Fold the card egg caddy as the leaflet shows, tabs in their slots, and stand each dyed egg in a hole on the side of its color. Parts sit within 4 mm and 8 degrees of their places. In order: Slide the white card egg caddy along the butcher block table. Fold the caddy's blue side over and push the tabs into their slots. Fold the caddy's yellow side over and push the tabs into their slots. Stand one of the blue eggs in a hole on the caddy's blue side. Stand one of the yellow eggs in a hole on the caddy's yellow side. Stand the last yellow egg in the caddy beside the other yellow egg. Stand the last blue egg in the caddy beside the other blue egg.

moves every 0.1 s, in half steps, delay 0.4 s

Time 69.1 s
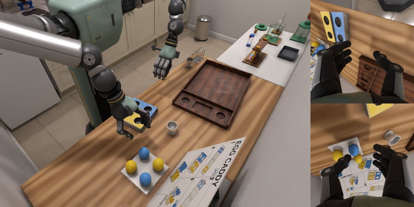C546 R486648350541589481573481566055t500462645i523535647m500535647r477535647e389551359 L512649438476588459544547577055t500537645i523465646m500465647r477465646e540569540

R502510488
hold
hold
hold
hold
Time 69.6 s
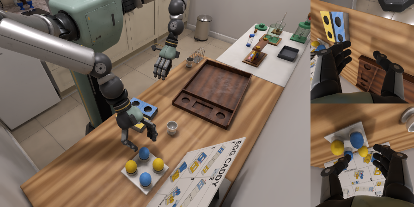C546 R491652340541585466579486560055t500462645i523535647m500535647r477535647e397551359 L513649438476588459544547577055t500537645i523465646m500465647r477465646e540569540

hold
R500520498500506500500 L498498502
R501540496500512500500
R502546498
R502542498498504500500
R498536500
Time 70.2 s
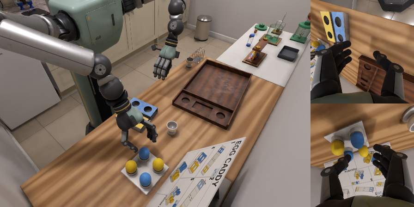C546 R491652340541585466579486560055t500462645i523535647m500535647r477535647e398551358 L512648438476588459544547577055t500537645i523465646m500465647r477465646e540569540

R498528502
R496514503
hold
hold
hold
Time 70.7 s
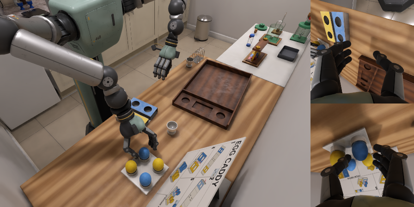C546 R491664339539584463582486555055t500462645i523535647m500535647r477535647e405556357 L512648438476588459544547577055t500537645i523465646m500465647r477465646e540569540

R500498502t500504500i500496500m500496500r500497500
Rt500507500i500493500m500493500r500493500
Rt500510500i500490500m500490500r500490500
Rt500512500i500489500m500489500r500489500
Rt500506500i500489500m500489500r500489500
Rt500503499i500501500m500501500r500501500
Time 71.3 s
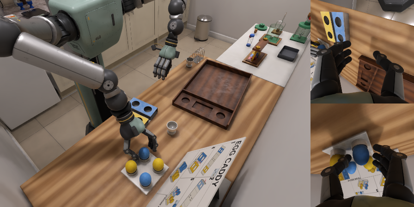C546 R491666339539584463582486555052t500464645i523534647m500534647r477534647e405557356 L512648438476588459544547577055t500537645i523465646m500465647r477465646e540569540

Rt500506497i500502499m500499498r500503499
Rt500509497i500502499m500498498r500503499
hold
Rt500509498i500497499m500493498r500497499
R499482504r500497500
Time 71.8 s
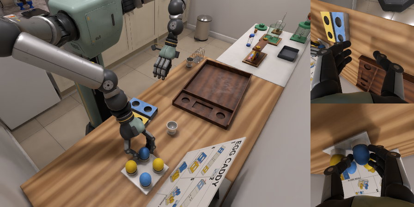C546 R491666338539584463582486555039t500470646i523523647m500527647r477523647e405557356 L512648438476588459544547577055t500537645i523465646m500465647r477465646e540569540

R498454502t500507499m500491499
R498430502i500498500m500490498
R499416504t500504499i500499500m500492498r500501500
R497428525500492500500t500505499m500491498r500501500
R499450555500480500500t500506498i500498500r500499500
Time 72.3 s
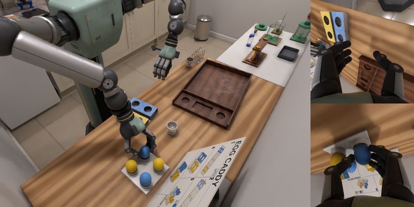C546 R491664339539584463582486555038t500473644i523523646m500528647r477522645e405556357 L512648438476588459544547577055t500537645i523465646m500465647r477465646e540569540

R501472581500474502500t500508498
R501488597500472502500
R502496603500472500500i500498499m500490498
R502498605500470500500r500499500
R500498605500468502500e512498502
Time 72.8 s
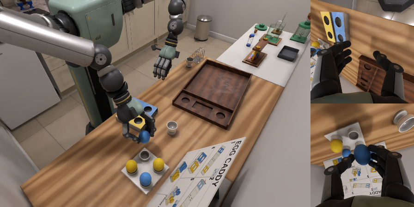C546 R491646347542584467576486563038t500473645i523522646m500528647r477522646e397548360 L512648438476588459544547577055t500537645i523465646m500465647r477465646e540569540

R500498605502468502500e513516490
R500500603502468500500t500507499m500491498e517514492
R501500597502466500500t500506499i500499500r500501500
R501510583500470500500
R500528563500480500500t500508498i500498500m500490498
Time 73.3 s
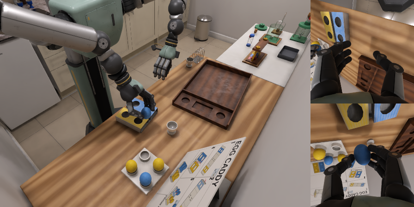C546 R492646375549585480556487582037t500473645i523522646m500528647r477521646e399544362 L512648438476588459544547577055t500537645i523465646m500465647r477465646e540569540

R499540538502490500500r500499500
R499536522
R500524512t500506499i500499500m500491498r500501500
R499508504r500501500
hold
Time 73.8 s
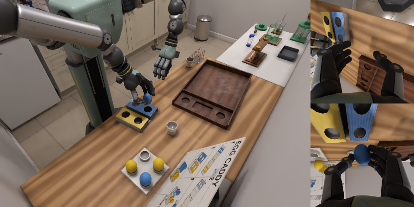C546 R492650397552585493534486593037t500473645i523522646m500528647r477521646e406546363 L512648438476588459544547577055t500537645i523465646m500465647r477465646e540569540

hold
hold
R499514496503500504500
R501530492507500507500
R501534494507500507500
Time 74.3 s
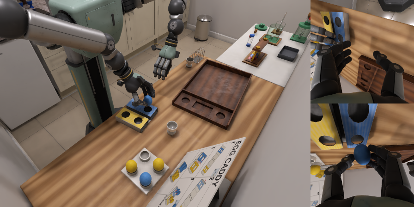C546 R492654399552585494534486593038t500472645i523522646m500528647r477521646e411548362 L512648438476588459544547577055t500537645i523465646m500465647r477465646e540569540

R499532496
R498526500
R498518502
R498512502
R498508502
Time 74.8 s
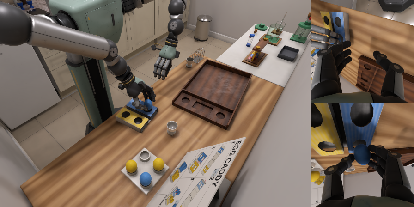C546 R493661397548588497535484592038t500472645i523522646m500528647r477522646e412551361 L513648438476588459544547577055t500537645i523465646m500465647r477465646e540569540

hold
R498498500t500507498
Rt500508498i500498499r500499500
Rt500507498
Rt500506498r500500501
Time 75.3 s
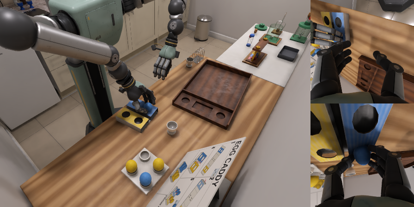C546 R493665397548587497535484592038t500472645i523522646m500528647r477522646e415554360 L512648438476588459544547577055t500537645i523465646m500465647r477465646e540569540

Ri500499500r500501500
Rt500504499m500493499
Rt500502500m500498500r500500499
Rt500500501i500500499m500501500
Rt500499500i500501500
R500500502m500501500r500501501
Rt500499499i500502500r500502500
Rt500497500i500504500m500503500r500504500
Rt500493500i500509501m500506500r500509501
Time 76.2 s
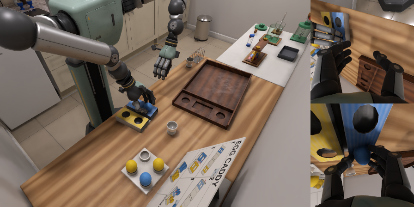C546 R493665397548588497534484592040t500471646i523522645m500529647r477521645e414554360 L512648438476588459544547577055t500537645i523465646m500465647r477465646e540569540

Rt500491500i500510501m500507500r500511501
Rt500494500m500504500r500509501
Ri500505500
Rt500499500r500503500
R498492500
R498468500
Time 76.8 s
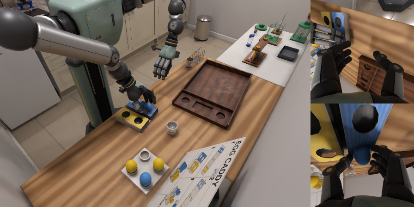C546 R493665397548588497535484592050t500466645i523530646m500534647r477529646e415554360 L512648438476588459544547577055t500537645i523465646m500465647r477465646e540569540

R498440500e469474506
R494424489500502500500
R490426469498508500500
R486450437498516498500
R482480414498522498500
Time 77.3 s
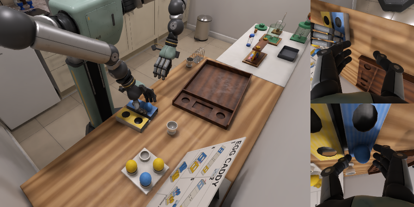C546 R493662397548588497534484592055t500463645i523535647m500535647r477535647e413553360 L513648438476588459544547577055t500537645i523465646m500465647r477465646e540569540

R481494402498524498500
R480498396496524499500
R479500400496524499500
R479498402498526498500
R479496400496526499500
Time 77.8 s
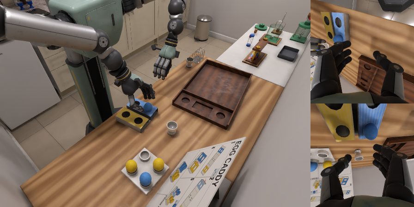C546 R490648384549587491544484588055t500463645i523535647m500535647r477535647e398548360 L512648439476588459544547577055t500537645i523465646m500465647r477465646e540569540

R481496402496524499500e477524491
R481498400496524499500
R481502402496524499500
R482504412496520497500
R484510425498516498500
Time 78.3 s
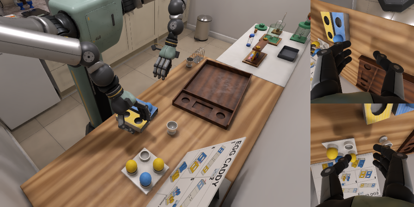C546 R485648356546586478563485576055t500463645i523535647m500535647r477535647e385554357 L512648438476588459544547577055t500537645i523465646m500465647r477465646e540569540

R489516447
R494516471498504500500
R496510488
hold
hold
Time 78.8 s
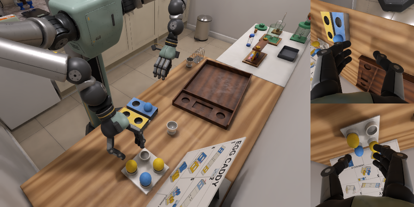C546 R480649329542585467577486562055t500463645i523535647m500535647r477535647e380560355 L512648438476588459544547577055t500537645i523465646m500465647r477465646e540569540

hold
hold
hold
R499496504
hold
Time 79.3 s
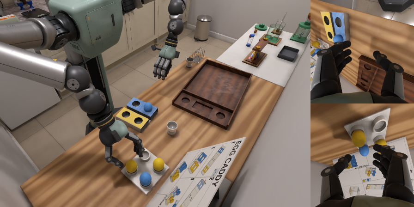C546 R479652325541585466578486561055t500463645i523535647m500535647r477535647e381561354 L512648438476588459544547577055t500537645i523465646m500465647r477465646e540569540

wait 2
R501520504
R501542504500498500500
R501548504
R500542502500500498500
R498534502
R498526502
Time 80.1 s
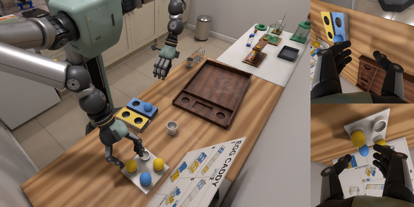C546 R479654325541584466578486561055t500463645i523535647m500535647r477535647e381562354 L512648438476588459544547577055t500537645i523465646m500465647r477465646e540569540

R499514504
hold
hold
hold
Rt500504500i500497500m500496500r500496500
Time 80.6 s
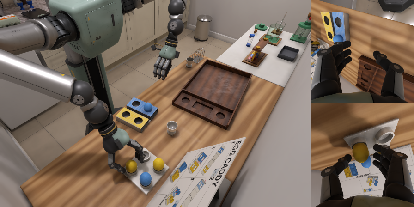C546 R480665326542584466578486562055t500463645i523535647m500535647r477535647e384566352 L512648438476588459544547577055t500537645i523465646m500465647r477465646e540569540

Rt500507500i500493500m500492500r500493500
Rt500510500i500490500m500489500r500490500
Rt500512500i500489500m500488500r500489500
Rt500501499m500496499
R500498502t500503499i500502500m500500499r500501500
Rt500506497i500502499m500498498r500502499
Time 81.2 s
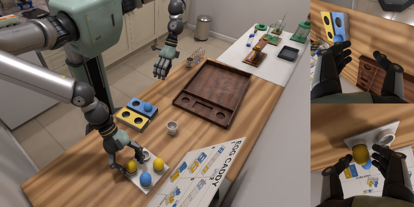C546 R480666326542584466577486562046t500467645i523531647m500531647r477531647e384566352 L512648438476588459544547577055t500537645i523465646m500465647r477465646e540569540

Rt500509498i500501499m500497499r500501499
Rm500496499
Rt500508499i500498500m500494499r500498500
R501480504i500498500m500493499
R501452504r500498500
